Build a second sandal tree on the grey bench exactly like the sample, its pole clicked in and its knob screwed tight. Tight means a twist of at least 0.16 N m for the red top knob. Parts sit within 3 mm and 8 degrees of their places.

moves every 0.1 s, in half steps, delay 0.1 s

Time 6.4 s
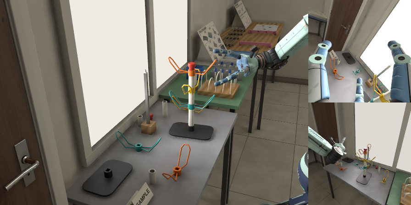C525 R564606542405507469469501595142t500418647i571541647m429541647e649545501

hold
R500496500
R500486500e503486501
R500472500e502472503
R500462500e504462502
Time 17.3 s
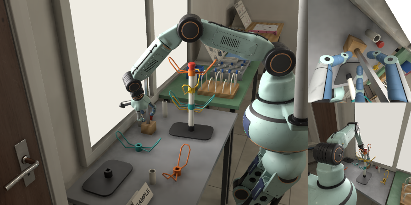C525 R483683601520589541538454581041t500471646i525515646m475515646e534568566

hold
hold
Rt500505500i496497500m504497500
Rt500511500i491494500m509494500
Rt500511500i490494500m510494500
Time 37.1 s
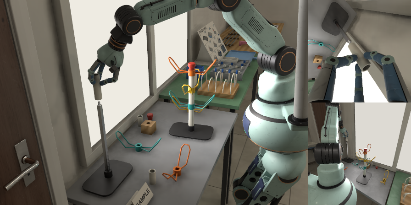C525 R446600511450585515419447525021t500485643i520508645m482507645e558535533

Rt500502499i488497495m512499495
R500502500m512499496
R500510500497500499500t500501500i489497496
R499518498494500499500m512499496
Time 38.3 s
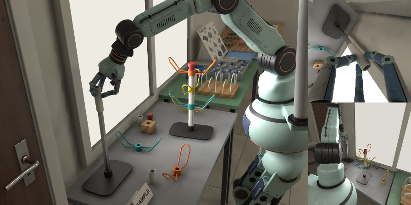C525 R446613511450586513418448526022t500485644i520509646m482508645e556537533

R500582500t500502499i489497495m511498495
R500580500t500500499i491498497m509499497
R500580500t500499500i493499497m507501497
R500580500i493499498m507501498
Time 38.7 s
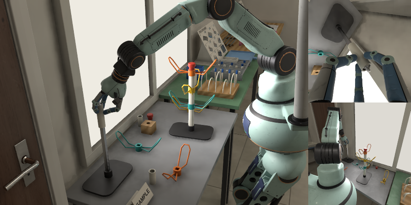C525 R446631511449585513419448526022t500484643i520509646m482507645e552541532

R500582500498500501500t500502499i490498496m510499496
R500584500t500504499i488496495m513498495
R500582500i487496495
R500582500t500503499m513497495
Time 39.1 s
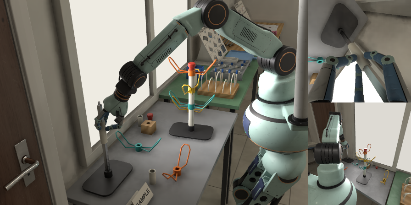C525 R446649511449585513419448526021t500485643i520508645m482507645e547548530

R500580500t500502499i488497495m512498495
R500582500t500501499i490498496m510499496
R499580498t500499500i491498497m509500497
R500576500i492499497
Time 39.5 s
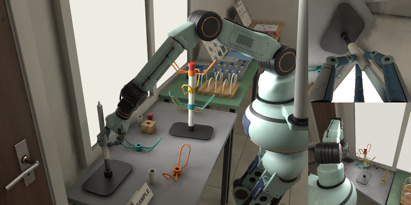C525 R446667511449585513419448526021t500485643i520508645m482507645e542558528

R500562500t500501500i490498497m510500497
R500544500t500503499i489497496m511499496
R500532500i488497495m512499495
R500522500500500500500t500502499i491498496m509499496
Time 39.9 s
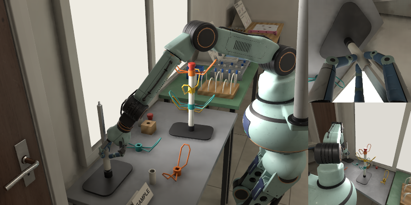C525 R446679511449585513419448526021t500485644i520508646m482508645e538567527

Rt500500499i497499499m503500499
Rt500498500i501501500m499500500
Rt500496501i503501501m497501501
Rt500494501i504502500m496502500
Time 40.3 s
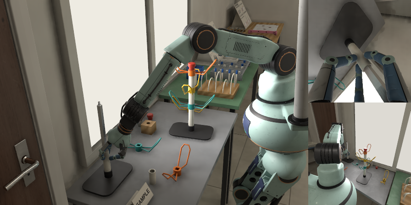C525 R446681511449585513419448526024t500484643i521509646m481508645e538569526

Rt500488502i508506500m492507500
R500500500t500489503i505505501m493506501
Rt500491502m495505501
Ri500502501
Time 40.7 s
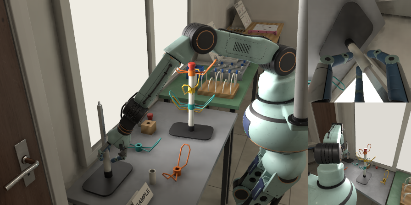C525 R446681511449585513419448526043t500472646i528514646m474514646e538569526

hold
hold
R522492494t500497500i502502499m498502500
R546482488
R564476489499502498500i502501500
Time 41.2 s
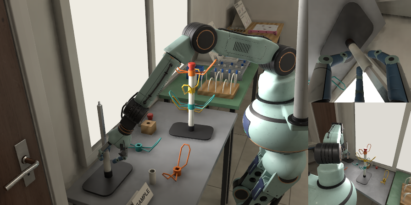C525 R448681511449585513419448526047t500469646i528516647m472516646e538567526

R572478495500508496500
R576486512497518492500
R571496531495528489500
R554506549495534489500
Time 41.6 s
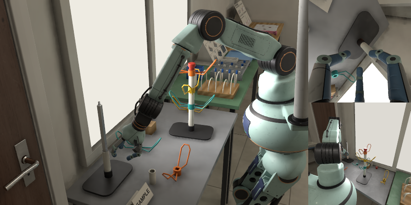C525 R463676510452587515420450532052t500466646i530517647m471517646e544556525

R535514561495534489500
R521520565495534489500
R513522567494536490500
R510522569495536491500
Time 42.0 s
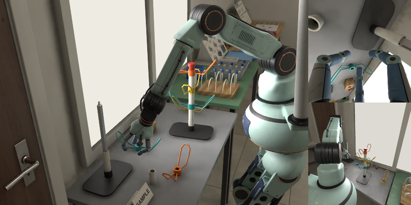C525 R472679522464590522427458553052t500466646i530517647m471517646e544553529

R510524569495534491500
R507524569495534491500
R506524567496534493500
R509526567496534493500
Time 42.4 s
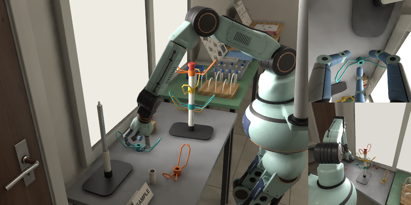C525 R474684538476594526441465573052t500466646i530517647m471517646e541556536

R509528565494532494500
R507524552495526496500
R508520540498520497500
R505510520
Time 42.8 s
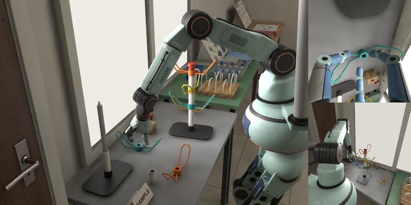C525 R477690551486595527459470586052t500466646i530517647m471517646e537561543

hold
R499500498500500500500
R499500498
hold
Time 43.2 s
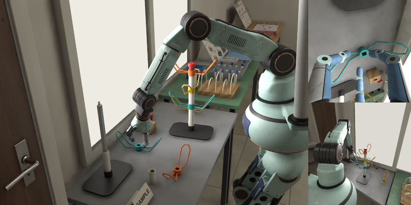C525 R477691554488596527462471588052t500466646i530517647m471517646e536562545

hold
R496516505
R493532511500498500500
R494540513
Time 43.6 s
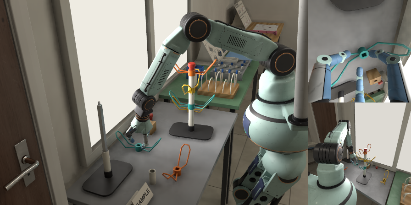C525 R477693554488596527462471588052t500466646i530517647m471517646e536563545

R494536513
R495534510
R496528509
R497516507
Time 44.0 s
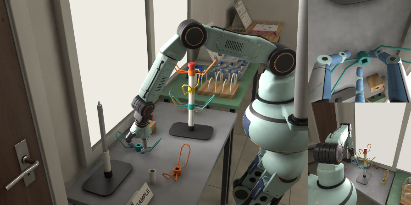C525 R475701557488596527461471587052t500466646i530517647m471517646e533570546

hold
hold
Rt500504500i496498500m504498500
hold
Rt500504500i495498500m504498500
